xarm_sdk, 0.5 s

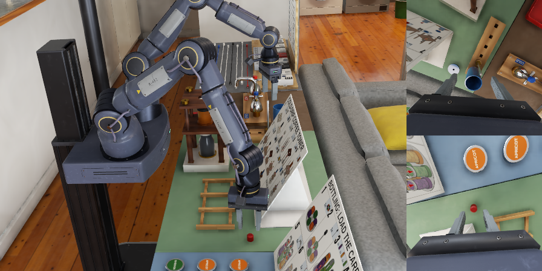R 466 -379 55, 0 0 -100, -99 14 0, 41. L 557 236 214, -1 0 -100, -34 94 0, 80. Base. Camera 474 -1479 933, -10 88 -46, 99 7 -7
right.set_servo_cartesian([466.0, -378.9, 55.5, -179.9, 0.2, -98.2])
right.set_gripper_position(317)
left.set_servo_cartesian([556.7, 235.7, 213.6, -180.0, -0.7, -160.1])
left.set_gripper_position(615)
base.move(0.0, 0.0, 0.0)

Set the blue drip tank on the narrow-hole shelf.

right.set_servo_cartesian([466.0, -379.0, 55.4, -179.9, 0.2, -98.2])
left.set_servo_cartesian([605.7, 251.9, 173.6, -180.1, -0.3, -158.1])
base.move(0.0, 0.2, 0.0)
